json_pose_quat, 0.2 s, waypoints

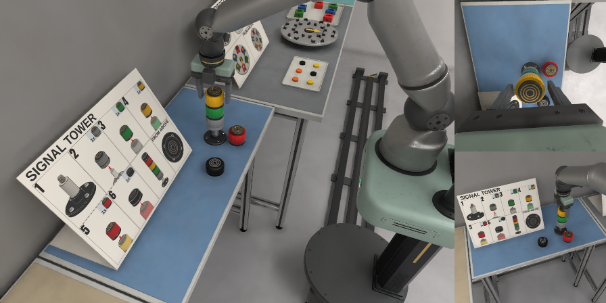R 600 59 166, 1 -9 -100, -100 -8 0, 72. Camera 282 805 736, 25 -67 -70, -93 -36 1
{"arm": {"position": [0.600, 0.059, 0.166], "rotation": [0.031, 0.733, -0.679, 0.033], "gripper": 0.072}}

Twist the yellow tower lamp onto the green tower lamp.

{"arm": {"position": [0.599, 0.058, 0.178], "rotation": [0.031, 0.740, -0.671, 0.034], "gripper": 0.084}}
